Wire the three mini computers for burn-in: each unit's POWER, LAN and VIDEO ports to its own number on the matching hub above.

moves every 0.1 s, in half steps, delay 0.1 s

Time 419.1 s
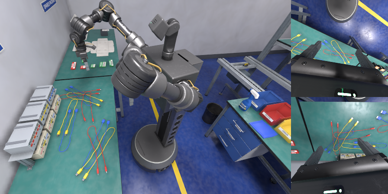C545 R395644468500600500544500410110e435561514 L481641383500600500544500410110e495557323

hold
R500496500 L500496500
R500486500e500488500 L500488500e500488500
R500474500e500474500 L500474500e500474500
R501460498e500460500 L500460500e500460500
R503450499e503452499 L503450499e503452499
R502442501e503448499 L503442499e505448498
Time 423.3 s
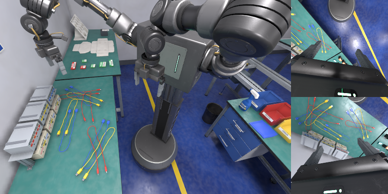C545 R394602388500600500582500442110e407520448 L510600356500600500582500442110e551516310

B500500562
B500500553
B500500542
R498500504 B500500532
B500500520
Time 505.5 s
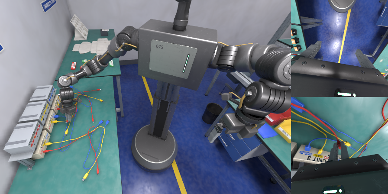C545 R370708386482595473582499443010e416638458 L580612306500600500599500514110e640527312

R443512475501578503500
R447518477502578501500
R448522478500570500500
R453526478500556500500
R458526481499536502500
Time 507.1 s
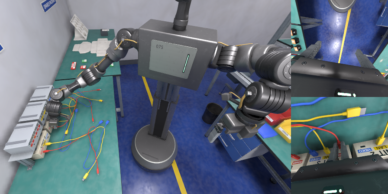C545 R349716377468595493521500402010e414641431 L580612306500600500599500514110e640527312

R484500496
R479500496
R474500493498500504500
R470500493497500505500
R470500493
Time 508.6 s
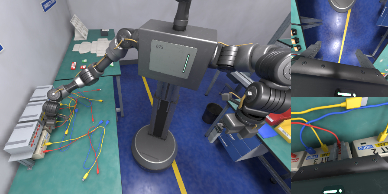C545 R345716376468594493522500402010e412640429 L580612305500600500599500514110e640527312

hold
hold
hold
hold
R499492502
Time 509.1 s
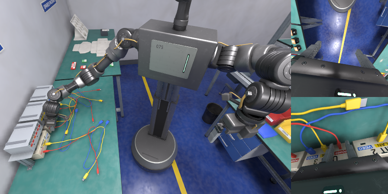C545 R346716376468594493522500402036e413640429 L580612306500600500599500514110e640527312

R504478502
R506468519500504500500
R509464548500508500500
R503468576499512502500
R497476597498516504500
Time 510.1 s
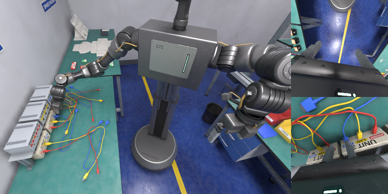C545 R344707410464593499502500400036e417641453 L580612306500600500599500514110e640527312

R479502636500520504500e515478580
R478500637502520505500e513474574
R476500636502520505500
R477504635502522505500
R476504636502522505500
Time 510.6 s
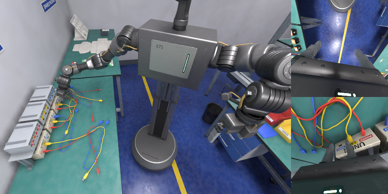C545 R339707443460592506485500401036e421636471 L580612306500600500599500514110e640527312

R479504631502520505500
R479502631502520505500
R480504625503522504500
R481504619503522504500
R483504606503520504500
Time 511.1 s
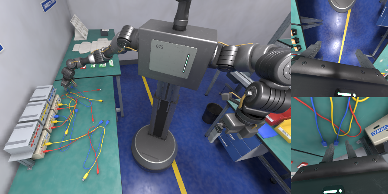C545 R334708475459590514468500405036e423631481 L580612306500600500599500514110e640527312

R485506589503514504500
R489504564503510504500
R496502534
hold
R501500498500500500500
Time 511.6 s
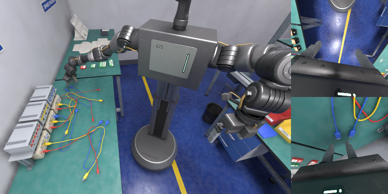C545 R331709492459589519459500409036e421627483 L580612306500600500599500514110e640527312

R501500498
R500502500
R497510505500504500500
R495520509500508500500
R495528509500508500500
R498534508500506500500
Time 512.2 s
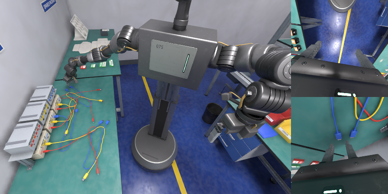C545 R330712493459589520456500410036e419627481 L580612306500600500599500514110e640527312

R498532504
R499530502
R500526500
R500522500
R500512500
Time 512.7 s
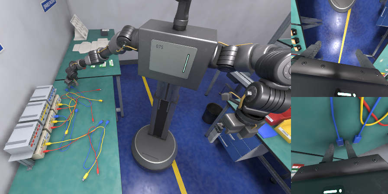C545 R330720493460589521454500411036e415629474 L580612306500600500599500513110e640527312

R500504500
hold
hold
hold
R500500500500500500464
hold
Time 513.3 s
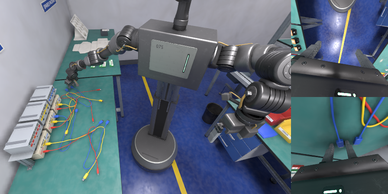C545 R330720493460589521454500411036e414629472 L580612306500600500599500514110e640527312

R500500500
hold
hold
hold
R500498500
R500486500
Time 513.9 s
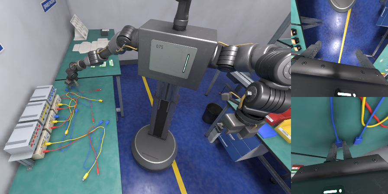C545 R330721493459589521454500411019e414629472 L580612306500600500599500514110e640527312

R505470496
R524460481500490500500
R546460463500478500500e568504585
R553462442500464500500
R540464415498448499500
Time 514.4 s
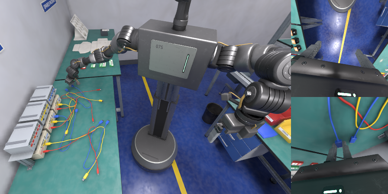C545 R337712487457589516466501406019e426630487 L580612306500600500599500513110e640527312

R516476391498438499500
R500496374498432499500
R490514371500438500500
R485524373500450500500
R484528388498468499500
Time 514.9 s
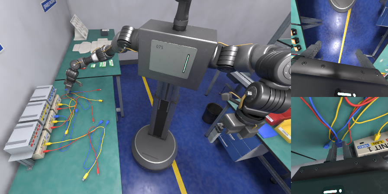C545 R338711461455589495511501401019e426629487 L580612306500600500599500514110e640527312

R484526401498484499500
R489520431
R494510463
hold
R500500500
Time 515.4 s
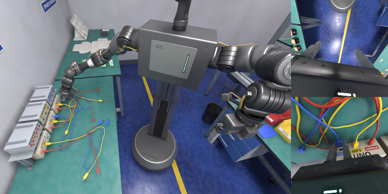C545 R335716444456589490522500402019e420632476 L580612305500600500599500513110e640527312

hold
hold
R492498498
R484498496
R484498496
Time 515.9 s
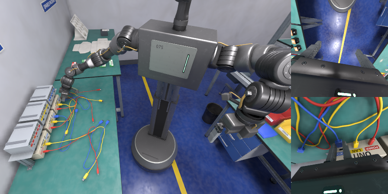C545 R334716444456589490522500402019e420632475 L580612306500600500599500514110e640527312

R486500497
R488500498
R486500497
R484500496
R482500495
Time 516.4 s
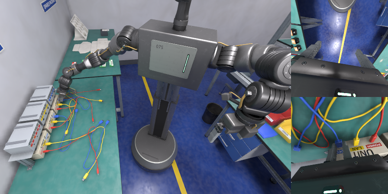C545 R331716443456589490522500402019e416632472 L581612306500600500599500513110e640527312

R476498494500500504500
R470498493498500508500
R471498494
R481498497
R491500500499502502500
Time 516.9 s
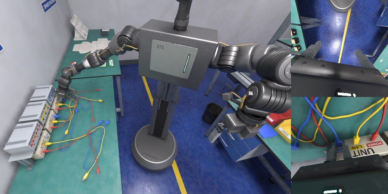C545 R329716443456589490522500402019e414631469 L581612306500600500599500513110e640527312

R500500500500502500500
R502500501
hold
hold
R503500499
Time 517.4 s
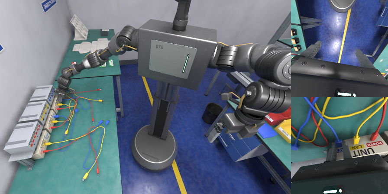C545 R329716443455589490521500402019e415631470 L580612306500600500599500514110e640527312

hold
hold
R503500499500498500517
hold
hold
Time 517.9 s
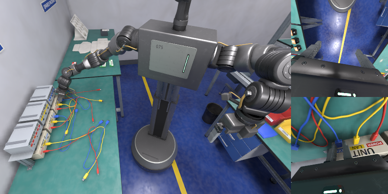C545 R329716443455589490522500402023e415632470 L580612306500600500599500514110e640527312

hold
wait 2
R502492501
R505478503
R513466500500492500500
R524462497501478498500
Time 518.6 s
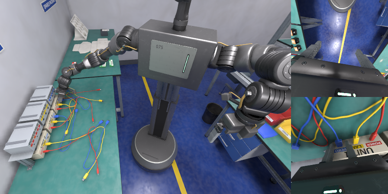C545 R330714443456589490522500402036e416630473 L580612306500600500599500514110e640527312

R531464492502458496500
R535470489500440496500
R537476485500428496500
R540480485502426496500
R542480484504424497500
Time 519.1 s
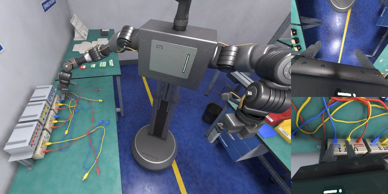C545 R337706441464590476556500417036e416624481 L580612306500600500599500513110e640527312

R542482484504424497500
R540482485504424497500
R540484487504424497500
R542484488504426497500
R542484488504424497500
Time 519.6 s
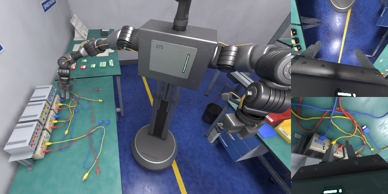C545 R347702437486592462594501467036e409612481 L580612306500600500599500514110e640527312

R542484488505424498500
R541482490504424500500
R543484491504426500500
R541484490504426500500
R540484492504426502500e467450465
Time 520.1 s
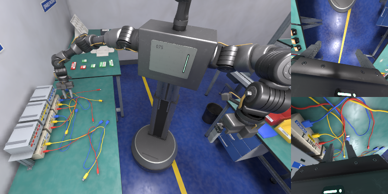C545 R357699434511593465595500530036e401602475 L580612306500600500599500514110e640527312

R539484493504426502500
R539484493504426502500
R538484493503424504500
R537484494503424504500
R539484495503426504500
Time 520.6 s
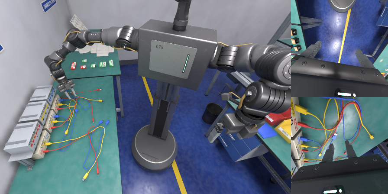C545 R366695432527594480559500581036e394590466 L580612306500600500599500514110e640527312

R537484494503426504500
R536484496501426503500
R535484493500426504500
R532484494500426504500
R533484492500424504500
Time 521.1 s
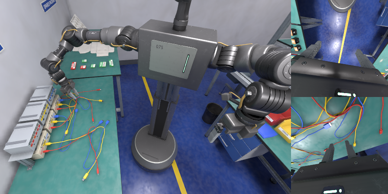C545 R375691431530596500500500600036e392586462 L580612306500600500599500513110e640527312

R531486492498426504500
R531486492498426504500
R531486493498426504500
R531484492498426504500
R530484491496426503500
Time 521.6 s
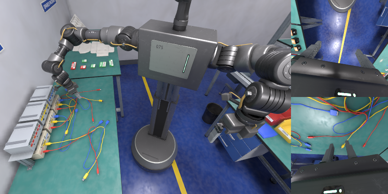C545 R383688429521597516440500580036e391584461 L580612306500600500599500514110e640527312

R531486489496426503500
R530486491497426501500
R531486489497426501500
R529486488496426500500
R529486488496426500500
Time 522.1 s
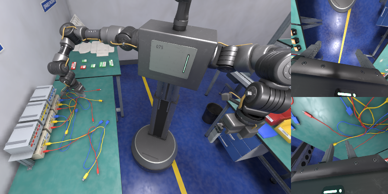C545 R390684426506597522404500529036e391583460 L580612306500600500599500514110e640527312

R528486490496426500500
R527486487496426500500
R524488488496426498500
R524490488496434498500
R521490490496446498500
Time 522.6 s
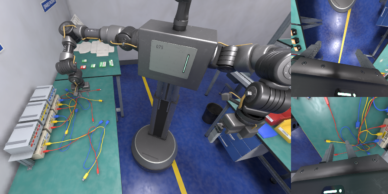C545 R397681423493598518406500466036e390580460 L580612306500600500599500514110e640527312

R514492494498466499500
R508496497499484497500
hold
R500500500500500500500
hold
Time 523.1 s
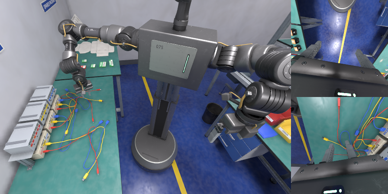C545 R400679422490599514419500442036e390578460 L580612306500600500599500514110e640527312

hold
R500502500
R500510500e500510500 L500510500e500510500
R500526500e500526500 L500526500e500526500
R500542500e500544500 L500544500e501542498
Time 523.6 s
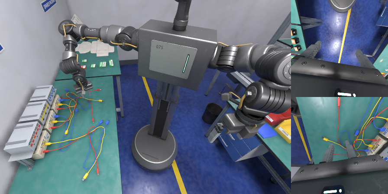C545 R400681422490598514419500442036e390581460 L580613306500600500599500514110e640529312

R500554500e502556501 L500554500e500550496
R500554500e502556501 L500554500e500550496
R500550500e500550500 L500548500e499548497
R500544500e500546500 L500544500e500546500
R500536500e498536499 L500536500e502540505
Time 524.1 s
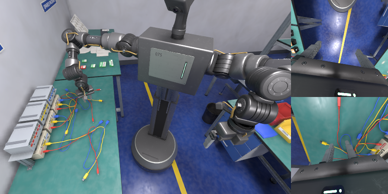C545 R400692422490598514419500442036e391592460 L580625306500600500599500514110e640539312

R502522501e498520499 L500522500e502526505
hold
R500498500
hold
hold
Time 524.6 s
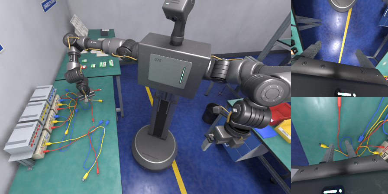C545 R400697422490598514419500442036e390596460 L580629305500600500599500513110e640545312

hold
R514508482493514492500
R527516465485530481500
R541522447482550470500
R547522439482562466500
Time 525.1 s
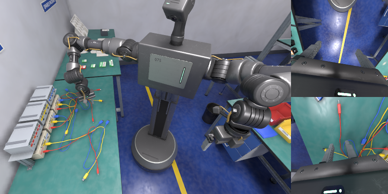C545 R403699418499600509412503453036e390596460 L580630306500600500599500514110e640545312

R551522432490568468500
R552524435503566472500
R551526436516562481500
R546524443527556491500e514618430
R537520451531546500500e501566408
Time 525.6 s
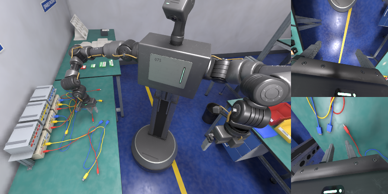C545 R416705401524597504403523511036e393621455 L580630306500600500599500513110e640545312

R527516460532538508500e487516399
R522512471530532511500e485490400
R520510474529532513500e488484397 L502500501
R521512473528532515500e495486396
R522512471527530517500e503490395
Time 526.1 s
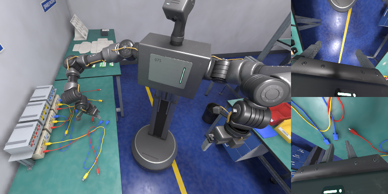C545 R422709393521596520409511541036e391622435 L580630305500600500599500514110e640545312

R514508478519520512500e504494428
hold
hold
hold
hold
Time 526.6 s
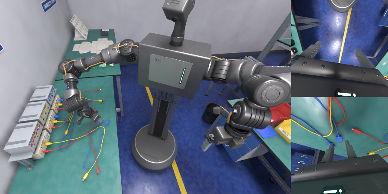C545 R424710390517594528414500552036e391620420 L580630305500600500599500513110e640545312

hold
R505510507500502500497e498496504
R507520517e497494505
R506530519499504502500e498494504
R503534515e501500498
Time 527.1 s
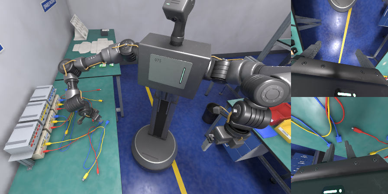C545 R425712392517594528415500552033e391620421 L580630305500600500599500514110e640545312

R503532508e503504495
R501530503
R501526498
R500522500
R500514500
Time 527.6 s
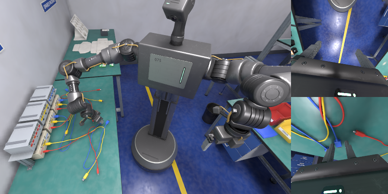C545 R425720393517595528415500553033e392621420 L580630305500600500599500514110e640545312

hold
hold
hold
R500498500500500500467
hold
hold
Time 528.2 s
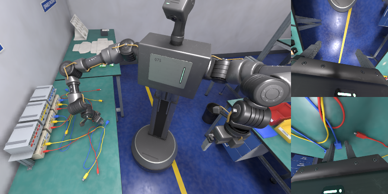C545 R425721393517595527415500553023e392622420 L580630305500600500599500514110e640545312

hold
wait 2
R500498500
R500486500
R500470500e493478501
R500456500e489466499
